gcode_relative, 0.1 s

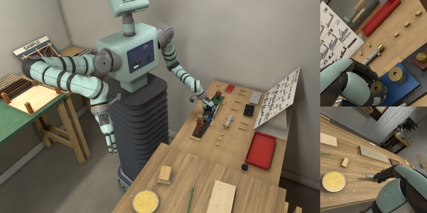R 397 -468 420, 0 1 -100, 87 -50 0, 81, tips 13 -10 103, 18 89 104, 3 90 105. L 346 277 43, 0 0 -100, -93 -37 0, 18, tips 14 -23 104, 20 -53 105, 5 -55 105. Base. Camera 971 -768 1081, -55 54 -63, 72 69 -5

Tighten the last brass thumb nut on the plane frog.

T1 G91 G1 X-0.3 Y0.4 Z0.3 A-0.1 B-0.1 C0.0 S80.6
T2 G91 G1 X0.0 Y0.0 Z0.0 A0.4 B-0.2 C-11.1 S3.0
